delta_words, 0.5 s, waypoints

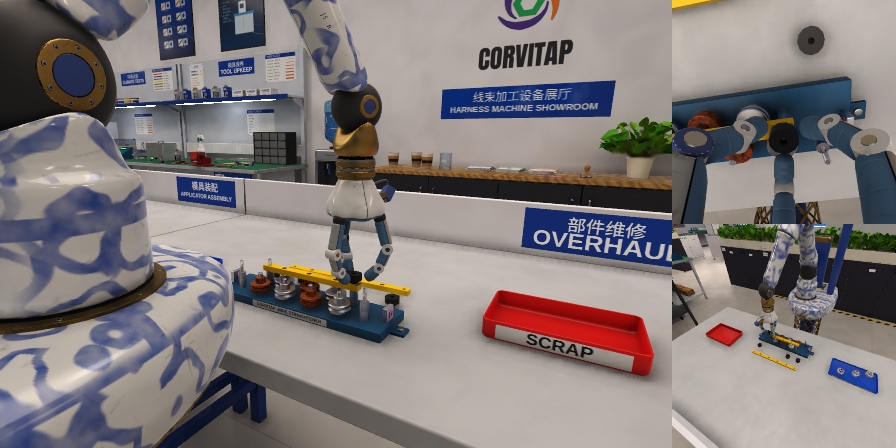R 30 215 604, 0 100 0, 34 0 -94, 31, tips 0 -24 147, 20 12 147, -21 12 147. Base. Camera 1111, 0 22 98, 100 0 0

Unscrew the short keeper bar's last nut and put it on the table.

R left 1 cw 67 open 1i499499500m500500500 B500501500
